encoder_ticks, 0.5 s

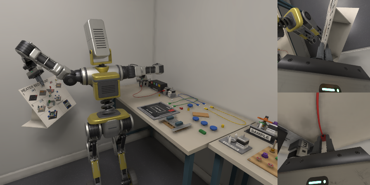R joints 78 83 -89 92 -103 56 -152, 474 -506 31, 41 -10 -91, 23 97 0, 15. L joints 11 134 -28 107 -33 96 138, 219 420 220, -39 -33 -86, 44 75 -49, 3. Torso joints 335. Base. Camera -1192 245 573, 87 -38 -32, -40 -92 0
2930,2988,1038,3097,872,2689,314,15,2170,3573,1731,3261,1675,3136,3623,3,335,0,0,2048

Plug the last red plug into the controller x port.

2982,3012,1093,3164,847,2867,508,0,2169,3572,1732,3258,1677,3139,3622,0,335,0,0,2048
